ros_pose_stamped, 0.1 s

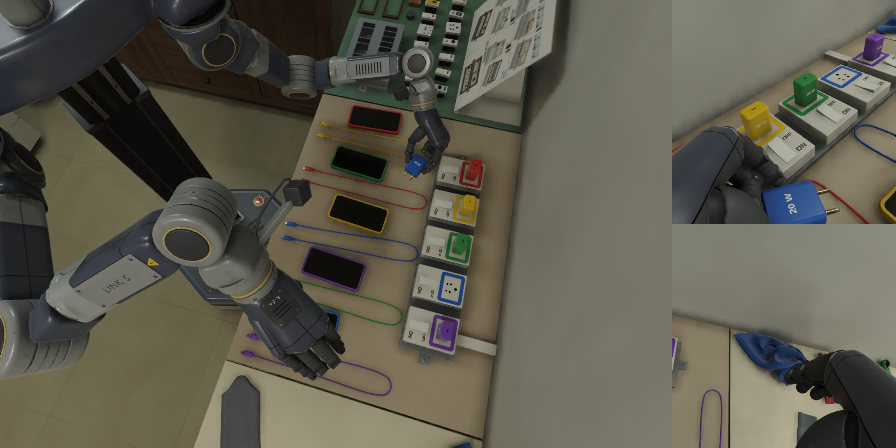R 592 0 379, 0 0 -100, 100 0 0, 96, tips 15 -12 123, 21 106 124, 4 106 125, -13 107 122, -28 104 102. L 455 457 96, 6 -49 -87, -99 -11 -1, 20, tips 15 -22 124, 15 -70 126, 7 -45 63, -10 -43 56, -22 -42 51. Base. Camera 679 1 920, -28 22 -93, 69 72 -4
right_pose: {position: {x: 0.5925, y: 0.0004, z: 0.3789}, orientation: {x: -0.707, y: -0.707, z: 0.002, w: 0.000}}
right_gripper: {position: 0.0960}
right_thumb: {thumb_x: 0.0149, thumb_y: -0.0120, thumb_z: 0.1231}
right_index: {index_x: 0.0211, index_y: 0.1056, index_z: 0.1242}
right_middle: {middle_x: 0.0039, middle_y: 0.1063, middle_z: 0.1253}
right_ring: {ring_x: -0.0126, ring_y: 0.1067, ring_z: 0.1216}
right_little: {little_x: -0.0282, little_y: 0.1044, little_z: 0.1022}
left_pose: {position: {x: 0.4548, y: 0.4565, z: 0.0965}, orientation: {x: 0.720, y: -0.645, z: 0.195, w: 0.168}}
left_gripper: {position: 0.0202}
left_thumb: {thumb_x: 0.0150, thumb_y: -0.0223, thumb_z: 0.1245}
left_index: {index_x: 0.0150, index_y: -0.0699, index_z: 0.1255}
left_middle: {middle_x: 0.0065, middle_y: -0.0449, middle_z: 0.0626}
left_ring: {ring_x: -0.0099, ring_y: -0.0430, ring_z: 0.0560}
left_little: {little_x: -0.0218, little_y: -0.0420, little_z: 0.0508}
base: {forward: 0.0000, left: 0.0000, turn_left: 0.000}

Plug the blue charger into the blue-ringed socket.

right_pose: {position: {x: 0.5923, y: 0.0007, z: 0.3793}, orientation: {x: -0.707, y: -0.707, z: 0.001, w: 0.000}}
left_pose: {position: {x: 0.4877, y: 0.4337, z: 0.1113}, orientation: {x: 0.679, y: -0.715, z: 0.117, w: 0.114}}
left_gripper: {position: 0.0051}
left_thumb: {thumb_x: 0.0165, thumb_y: -0.0404, thumb_z: 0.1204}
left_index: {index_x: 0.0171, index_y: -0.0524, index_z: 0.1205}
left_middle: {middle_x: 0.0064, middle_y: -0.0442, middle_z: 0.0633}
left_ring: {ring_x: -0.0100, ring_y: -0.0426, ring_z: 0.0557}
left_little: {little_x: -0.0211, little_y: -0.0412, little_z: 0.0515}
